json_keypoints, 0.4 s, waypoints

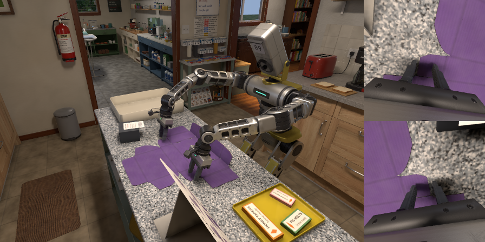R 645 -175 864, 24 9 -97, -1 -100 -9, 40. L 649 180 864, 24 -10 -97, -1 -100 10, 40. Base. Camera 1037 826 1529, -41 -78 -47, -89 46 -1
{"right": {"points": [615.7, -185.2, 980.2, 644.8, -144.5, 867.1, 644.2, -204.6, 861.4]}, "left": {"points": [620.0, 191.4, 980.2, 648.5, 149.8, 867.2, 649.1, 209.9, 861.3]}, "base": [0.0, 0.0, 0.000]}

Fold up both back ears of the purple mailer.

{"right": {"points": [614.6, -173.5, 971.6, 643.9, -132.8, 858.5, 643.3, -192.8, 852.8]}, "left": {"points": [619.4, 180.1, 970.6, 647.8, 138.5, 857.6, 648.6, 198.5, 851.8]}, "base": [0.1, 0.0, 0.000]}
